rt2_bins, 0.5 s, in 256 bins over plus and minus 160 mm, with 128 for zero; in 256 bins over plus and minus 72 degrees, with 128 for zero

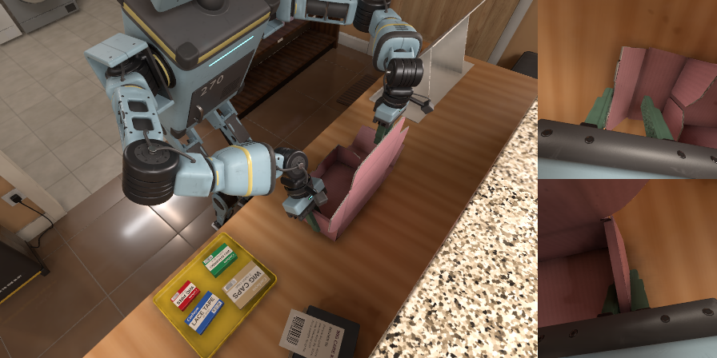R 582 -158 821, 47 -2 -88, 0 -100 2, 9. L 573 180 872, 1 -11 -99, 0 -99 11, 43. Base. Camera 790 -520 1590, -43 42 -80, 76 65 -7

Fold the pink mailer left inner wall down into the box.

0 128 128 128 128 128 128 240 128 112 148 128 129 128 163 128 128 128
